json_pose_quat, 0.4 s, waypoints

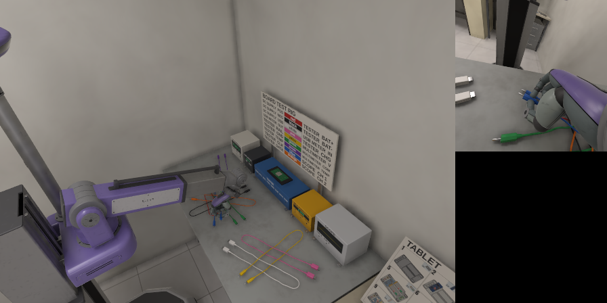R 537 5 39, -13 -26 -96, -87 49 -1, 0, tips 18 37 105, 19 56 103, 7 32 75, -8 29 68, -17 30 59. Base. Camera 167 -891 1098, 37 73 -57, 85 -52 -12
{"arm": {"position": [0.537, 0.005, 0.039], "rotation": [0.122, 0.500, -0.854, 0.079], "gripper": 0.000, "thumb": [0.018, 0.037, 0.105], "index": [0.019, 0.056, 0.103], "middle": [0.007, 0.032, 0.075], "ring": [-0.008, 0.029, 0.068], "little": [-0.017, 0.030, 0.059]}, "base": [0.000, 0.000, 0.000]}

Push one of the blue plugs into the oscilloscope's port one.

{"arm": {"position": [0.557, 0.040, 0.115], "rotation": [0.113, 0.318, -0.940, 0.053], "thumb": [0.020, 0.057, 0.089], "index": [0.023, 0.039, 0.090], "middle": [0.007, 0.032, 0.071], "ring": [-0.008, 0.028, 0.065], "little": [-0.017, 0.031, 0.058]}, "base": [0.000, -0.001, 0.000]}
